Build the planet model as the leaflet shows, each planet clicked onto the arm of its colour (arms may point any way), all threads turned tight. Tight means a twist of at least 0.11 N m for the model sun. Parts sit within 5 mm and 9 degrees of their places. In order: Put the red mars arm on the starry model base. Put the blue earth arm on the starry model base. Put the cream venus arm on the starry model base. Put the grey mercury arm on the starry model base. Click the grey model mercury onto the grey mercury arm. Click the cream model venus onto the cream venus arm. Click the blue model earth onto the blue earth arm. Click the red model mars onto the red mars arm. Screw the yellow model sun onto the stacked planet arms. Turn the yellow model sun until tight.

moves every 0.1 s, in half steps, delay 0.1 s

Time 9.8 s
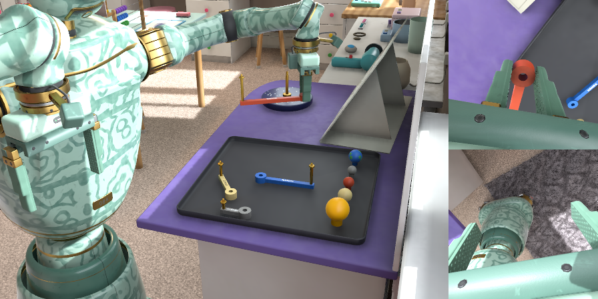C528 R436597410500600500441500419110e360565386 L545633573500600500506500400027e487592618

Re569470509 L491496610500496500500e478520514
L493496612500496500500
L493496610
L491496606
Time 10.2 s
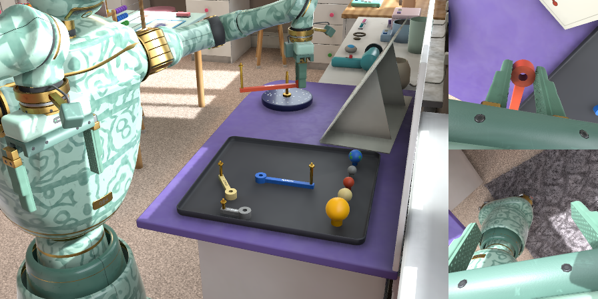C528 R436597410500600500441500419110e360565386 L545633596501600499508499400027e476598625

L489496603500498500500
L489496603e521504488
L491496604
L492494600502498500500
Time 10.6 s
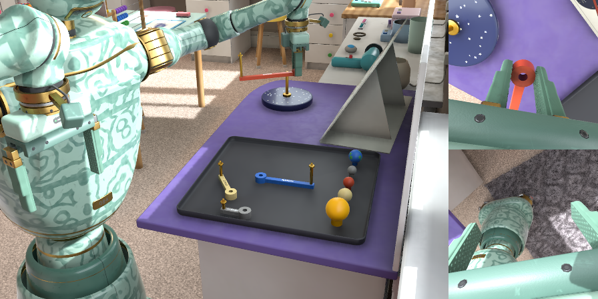C528 R436597410500600500441500419110e360565386 L545633620501600499509499400027e470600627

L493494592
L492494578502498498500
L492494561
L492500535
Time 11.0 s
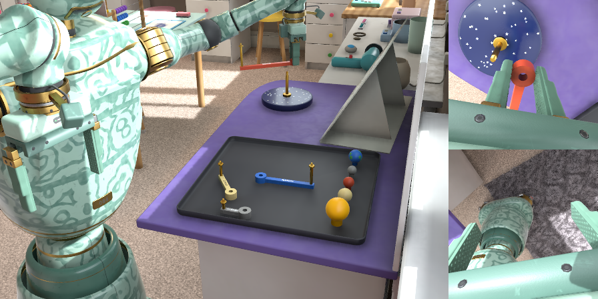C528 R436597410500600500441500419110e360565386 L546632642501600500512500401027e471600627

L493504511502500500500
L493500491
hold
hold
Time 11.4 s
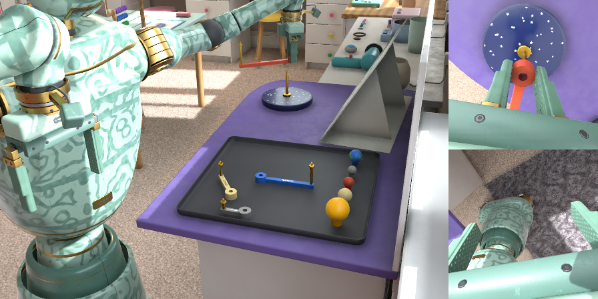C528 R436597410500600500441500419110e360565386 L545635653500600501514501401027e473600626

hold
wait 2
L500486460
L500486458
L500486458
